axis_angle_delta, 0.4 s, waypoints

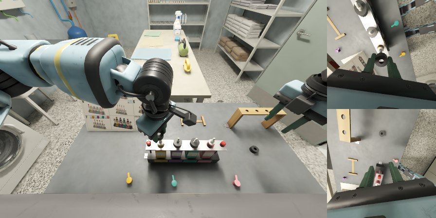R 380 -363 1049, 0 0 -100, -91 -42 0, 42. L 365 15 1003, 1 -1 -100, -80 61 -1, 32. Base. Head 0 48. Camera 181 0 1335, 67 0 -74, 0 -100 0

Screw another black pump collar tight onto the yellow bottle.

right position: 0.0 0.0 0.0
left position: 0.1 -0.4 -1.3; rotation: 0.00 0.07 1.00 6.4; gripper: 0.0
